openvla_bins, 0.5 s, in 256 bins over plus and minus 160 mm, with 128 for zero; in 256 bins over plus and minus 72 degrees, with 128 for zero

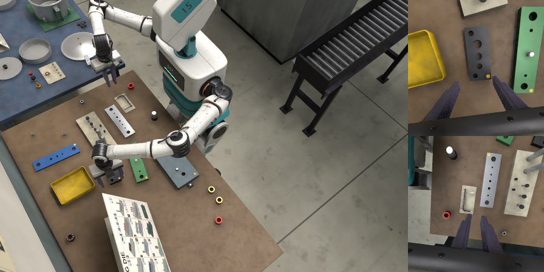R -449 -260 1605, -7 52 85, -80 48 -36, 23. L -414 199 1492, -7 51 85, 86 -41 31, 80. Base. Camera 1453, 7 -51 -86

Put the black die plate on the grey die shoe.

128 128 128 128 128 128 45 117 88 139 128 130 131 159 128 128 128
